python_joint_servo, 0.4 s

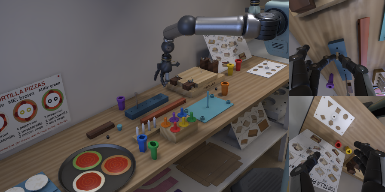R joints 136 57 -131 113 -80 21 9, 473 -352 321, 0 -1 -100, -64 77 0, 90, tips 0 -54 145, 23 53 146, 0 53 146, -23 53 147. L joints 95 40 -118 76 -67 1 107, 620 369 120, 8 13 -99, -94 34 -3, 3, tips 0 12 145, 23 -78 145, 0 -9 146, -23 -78 144. Torso joints 870. Base. Camera -619 1546 949, 68 -56 -47, -66 -74 -8
right.servo_j([2.366, 0.991, -2.281, 1.974, -1.402, 0.360, 0.165])
right.gripper.move(0.090)
right.move_thumb(0.000, -0.054, 0.145)
right.move_index(0.023, 0.053, 0.146)
right.move_middle(0.000, 0.053, 0.146)
right.move_ring(-0.023, 0.053, 0.147)
left.servo_j([1.658, 0.702, -2.068, 1.318, -1.168, 0.018, 1.859])
left.gripper.move(0.003)
left.move_thumb(0.000, 0.012, 0.145)
left.move_index(0.023, -0.078, 0.145)
left.move_middle(0.000, -0.009, 0.146)
left.move_ring(-0.023, -0.078, 0.144)
torso.move(0.870)
base.move(0.000, 0.000, 0.000)

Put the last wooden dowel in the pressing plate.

right.move_middle(0.000, 0.054, 0.146)
right.move_ring(-0.023, 0.052, 0.147)
left.servo_j([1.674, 0.564, -2.047, 1.409, -1.195, 0.004, 1.875])
left.gripper.move(0.000)
left.move_thumb(0.000, 0.007, 0.142)
left.move_middle(0.000, 0.001, 0.142)
